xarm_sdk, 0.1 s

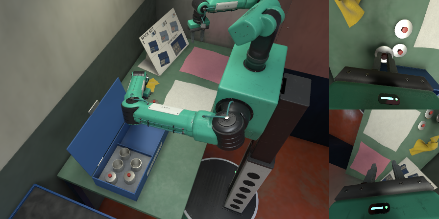R 382 -414 1220, -1 1 -100, 76 64 0, 44. L 601 -94 924, 1 1 -100, -100 0 -1, 16. Base. Camera 84 794 2135, 24 -57 -78, -93 -37 -1
right.set_servo_cartesian([382.1, -414.3, 1220.1, -179.9, -0.6, 130.2])
right.set_gripper_position(338)
left.set_servo_cartesian([600.8, -94.3, 924.3, -179.7, 0.3, -89.8])
left.set_gripper_position(125)
base.move(0.0, 0.0, 0.0)

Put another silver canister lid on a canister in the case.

right.set_servo_cartesian([382.1, -414.3, 1220.2, -179.9, -0.5, 130.2])
left.set_servo_cartesian([584.6, -84.1, 955.0, -179.9, 0.3, -89.8])
left.set_gripper_position(79)
base.move(-0.1, -0.1, 0.0)
